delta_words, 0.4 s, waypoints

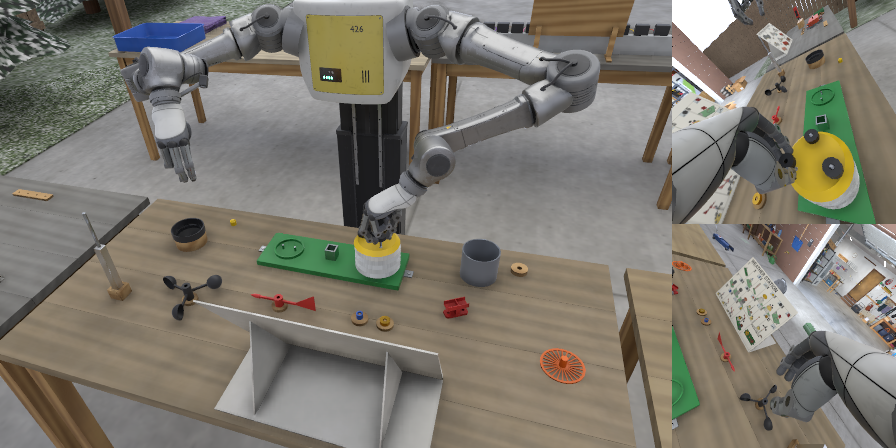R -371 525 953, 0 100 0, 19 0 -98, 33, tips 15 26 134, 25 75 135, 7 75 135, -11 44 71. L 57 707 909, -4 100 4, 98 3 19, 18, tips 16 -33 134, 26 -68 136, 6 -67 135, -11 -46 61. Base. Camera 847, -4 59 81, 100 7 0

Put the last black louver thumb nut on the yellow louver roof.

R right 0 tipaway 0 close 1t500500500i500500500r500500500 L down 12 tipaway 0 close 15t498492498i499504499m501504499r500500500 B500500500
